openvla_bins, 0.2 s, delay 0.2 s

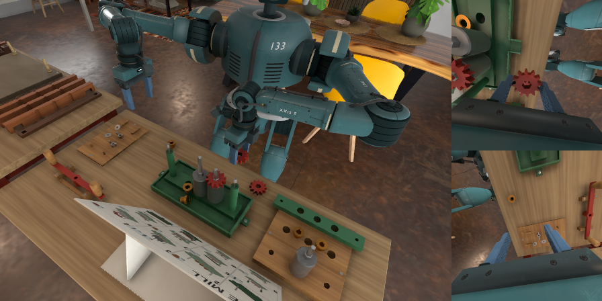R -273 -164 783, -5 70 71, -52 59 -62, 70. L 43 11 756, -5 70 71, 60 -55 58, 56. Base. Camera 1475, 5 -70 -72

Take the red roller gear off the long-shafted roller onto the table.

128 128 128 128 128 128 163 129 146 148 128 128 128 107 128 128 128
